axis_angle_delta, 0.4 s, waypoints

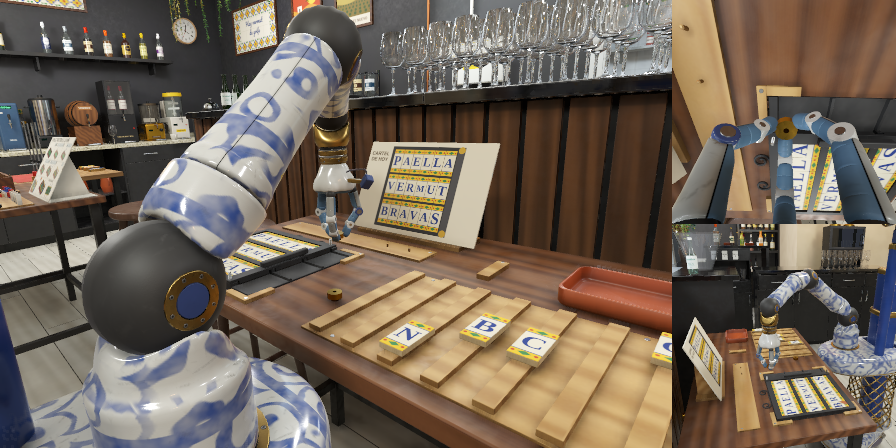R 546 271 49, 1 -1 -100, -88 48 -1, 19, tips 0 -17 146, 19 9 147, -12 9 146. Base. Camera -63 -344 291, 68 69 -25, 70 -71 -4

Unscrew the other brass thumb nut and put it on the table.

position: -2.2 -5.1 -0.4; rotation: 0.01 0.00 -1.00 42.0; gripper: 0.4; thumb: 0.0 1.0 -0.5; index: -1.6 -0.8 -0.9; middle: 1.1 -0.5 -0.6
base: 0.0 0.0 0.0
